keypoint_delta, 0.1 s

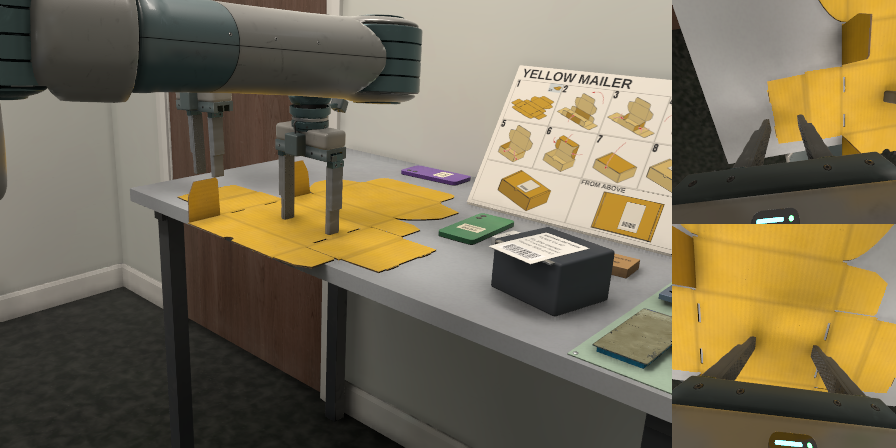R -39 388 1206, 0 100 0, 71 0 -70, 103. L -250 350 1406, 5 100 -6, 71 -7 -71, 50. Base. Camera 403, 1 31 95, 100 -2 0

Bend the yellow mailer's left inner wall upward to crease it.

R500511500496500502503500496 L501506507496502506496499506 B500500500
